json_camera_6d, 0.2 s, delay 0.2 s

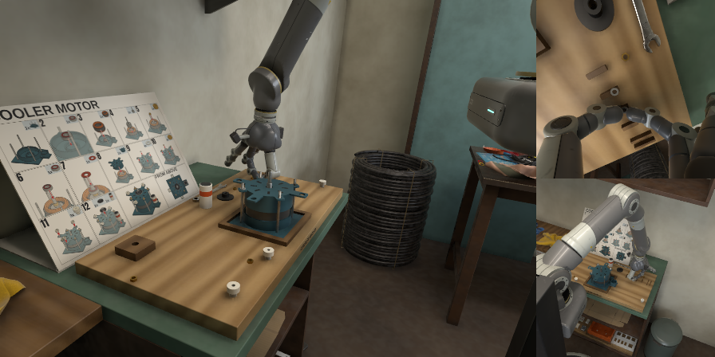R -28 5 995, -11 91 40, -57 -39 72, 4, tips 0 -16 158, 30 123 158, 0 11 160, -30 123 159. Camera 379, 6 -94 -34
{"arm": {"position": [-0.028, 0.005, 0.995], "rotation": [-0.812, 0.152, -0.563, -0.573, -0.390, 0.721], "gripper": 0.004, "thumb": [0.000, -0.016, 0.158], "index": [0.030, 0.123, 0.158], "middle": [0.000, 0.011, 0.160], "ring": [-0.030, 0.123, 0.159]}}

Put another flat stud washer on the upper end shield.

{"arm": {"position": [-0.017, -0.028, 0.961], "rotation": [-0.795, 0.161, -0.585, -0.596, -0.386, 0.704], "gripper": 0.000, "thumb": [0.000, -0.015, 0.157], "index": [0.030, 0.120, 0.161], "middle": [0.000, 0.009, 0.159], "ring": [-0.030, 0.118, 0.162]}}
